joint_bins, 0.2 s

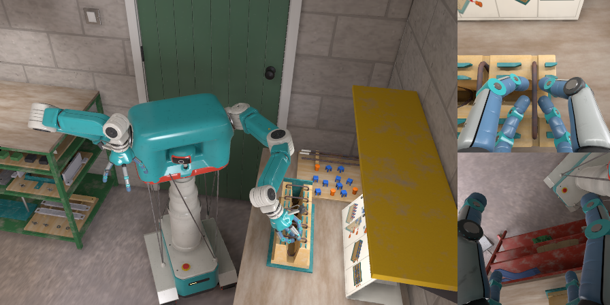R joints 152 84 -112 121 -46 92 147, 322 -269 289, 0 0 -100, 0 100 0, 126, tips 0 -73 123, 72 0 123, 0 72 123, -72 0 123. L joints 103 35 -88 57 -109 94 57, 663 258 144, 29 51 -81, 90 15 42, 20, tips 0 17 123, 17 0 123, 0 -17 123, -17 0 123. Torso joints 311. Base. Camera 1494 -293 1287, -74 26 -62, 33 95 1

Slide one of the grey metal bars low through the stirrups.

128 128 128 128 128 128 128 255 128 128 128 128 128 128 128 128 128 128 128 128 131 128 129 128 129 131 127 40 128 128 128 128 128 128 128 128 128 128 128 128 128 128 128 128
